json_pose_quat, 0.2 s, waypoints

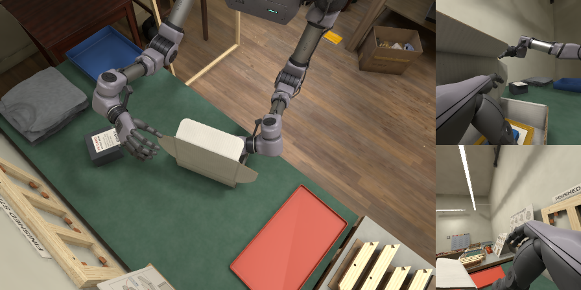R 655 -111 282, -6 89 -45, 75 33 57, 75, tips 15 2 124, 25 92 125, 5 92 125, -15 92 122, -37 89 109. L 499 20 109, -15 -69 -71, -66 60 -44, 96, tips 16 38 106, 29 -132 104, 5 -133 105, -19 -133 101, -44 -123 84. Base. Camera 935 187 1047, -41 -14 -90, -39 92 3
{"right": {"position": [0.655, -0.111, 0.282], "rotation": [0.240, -0.340, -0.781, -0.466], "gripper": 0.075, "thumb": [0.015, 0.002, 0.124], "index": [0.025, 0.092, 0.125], "middle": [0.005, 0.092, 0.125], "ring": [-0.015, 0.092, 0.122], "little": [-0.037, 0.089, 0.109]}, "left": {"position": [0.499, 0.020, 0.109], "rotation": [0.201, 0.305, -0.873, 0.323], "gripper": 0.096, "thumb": [0.016, 0.038, 0.106], "index": [0.029, -0.132, 0.104], "middle": [0.005, -0.133, 0.105], "ring": [-0.019, -0.133, 0.101], "little": [-0.044, -0.123, 0.084]}, "base": [0.000, 0.000, 0.000]}

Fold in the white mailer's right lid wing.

{"right": {"position": [0.673, -0.128, 0.256], "rotation": [0.284, -0.401, -0.743, -0.454], "gripper": 0.076, "index": [0.024, 0.092, 0.125]}, "left": {"position": [0.497, 0.019, 0.106], "rotation": [0.199, 0.304, -0.871, 0.331], "thumb": [0.014, 0.043, 0.103], "little": [-0.045, -0.125, 0.081]}}
